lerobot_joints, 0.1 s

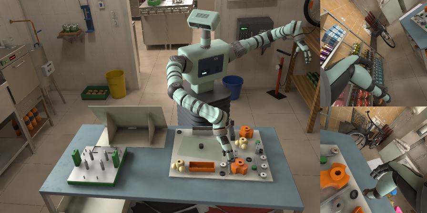R joints 80 45 -72 53 -132 63 -154, 698 -279 121, 0 0 -100, 98 -18 0, 40, tips 13 13 105, 20 65 106, 5 66 105. L joints -30 92 62 111 123 -95 46, 358 471 330, 0 0 -100, -100 0 0, 81, tips 13 10 103, 18 -89 104, 3 -89 105. Torso joints 301. Base. Camera 1458 -841 1003, -80 27 -53, 37 93 -9
{"right_j1.pos": 79.5, "right_j2.pos": 45.4, "right_j3.pos": -72.5, "right_j4.pos": 53.2, "right_j5.pos": -132.4, "right_j6.pos": 63.5, "right_j7.pos": -154.1, "right_grip.pos": 49, "right_thumb_x.pos": 12.7, "right_thumb_y.pos": 13.2, "right_thumb_z.pos": 104.5, "right_index_x.pos": 19.7, "right_index_y.pos": 64.9, "right_index_z.pos": 105.6, "right_middle_x.pos": 5.2, "right_middle_y.pos": 65.9, "right_middle_z.pos": 105.1, "left_j1.pos": -30.0, "left_j2.pos": 91.8, "left_j3.pos": 61.6, "left_j4.pos": 111.5, "left_j5.pos": 123.1, "left_j6.pos": -95.2, "left_j7.pos": 46.0, "left_grip.pos": 100, "left_thumb_x.pos": 12.7, "left_thumb_y.pos": 10.3, "left_thumb_z.pos": 103.3, "left_index_x.pos": 17.8, "left_index_y.pos": -89.0, "left_index_z.pos": 104.3, "left_middle_x.pos": 3.4, "left_middle_y.pos": -89.5, "left_middle_z.pos": 105.3, "t1.pos": 300.8, "forward.pos": 0.0, "left.pos": 0.0, "turn_left.pos": 0.0}

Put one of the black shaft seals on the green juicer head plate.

{"right_j1.pos": 77.1, "right_j2.pos": 46.4, "right_j3.pos": -72.6, "right_j4.pos": 55.0, "right_j5.pos": -133.2, "right_j6.pos": 61.5, "right_j7.pos": -152.2, "right_grip.pos": 49, "right_thumb_x.pos": 12.8, "right_thumb_y.pos": 12.9, "right_thumb_z.pos": 104.6, "right_index_x.pos": 19.6, "right_index_y.pos": 65.1, "right_index_z.pos": 105.6, "right_middle_x.pos": 5.2, "right_middle_y.pos": 66.7, "right_middle_z.pos": 105.3, "left_j1.pos": -29.9, "left_j2.pos": 92.0, "left_j3.pos": 61.3, "left_j4.pos": 111.2, "left_j5.pos": 123.0, "left_j6.pos": -94.8, "left_j7.pos": 45.7, "left_grip.pos": 100, "left_thumb_x.pos": 12.7, "left_thumb_y.pos": 10.2, "left_thumb_z.pos": 103.3, "left_index_x.pos": 17.8, "left_index_y.pos": -89.0, "left_index_z.pos": 104.3, "left_middle_x.pos": 3.4, "left_middle_y.pos": -89.4, "left_middle_z.pos": 105.3, "t1.pos": 300.7, "forward.pos": -0.1, "left.pos": 0.0, "turn_left.pos": 0.0}
